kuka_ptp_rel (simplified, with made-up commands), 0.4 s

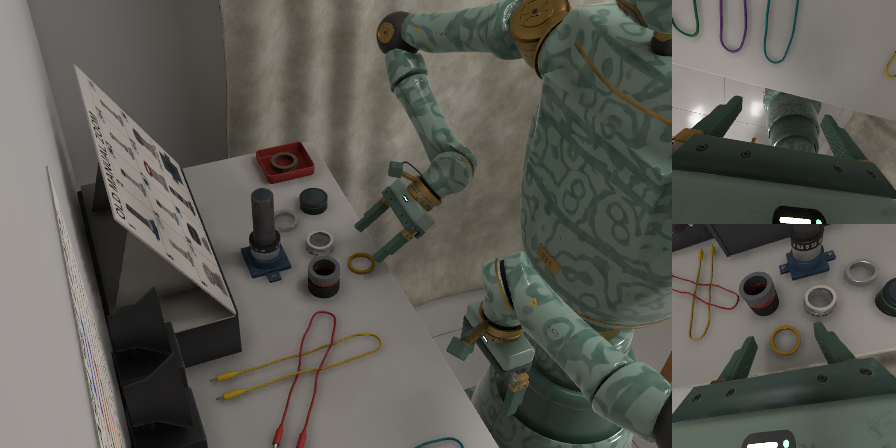R joints 59 61 -119 133 6 -93 -40, 349 -258 857, 76 -4 -65, -5 -100 0, 80. L joints 76 40 -94 125 100 -103 118, 343 136 918, 0 0 -100, 0 -100 0, 110. Torso joints 370. Base. Camera 849 671 1874, -31 -67 -68, -92 40 2

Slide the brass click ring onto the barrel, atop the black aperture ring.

R: PTP_REL {A1 -1.50, A2 -0.93, A3 0.04, A4 -0.27, A5 -0.45, A6 -1.50, A7 1.01}
